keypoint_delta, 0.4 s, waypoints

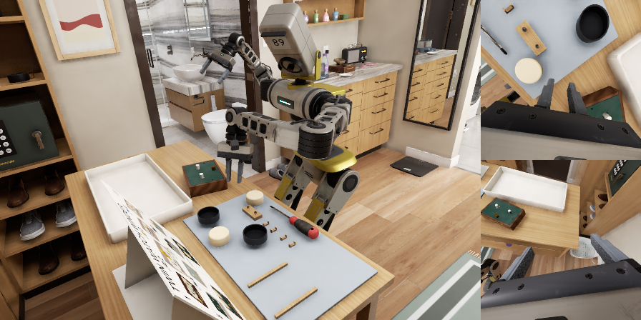R -159 253 1461, -63 67 -38, -72 -33 61, 110. L -63 498 899, -13 97 -19, -96 -8 27, 27. Base. Camera 1408, -4 43 90, 100 8 0

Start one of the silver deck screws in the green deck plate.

R500500500500500500500500500 L524508398536511532531503560 B500500500
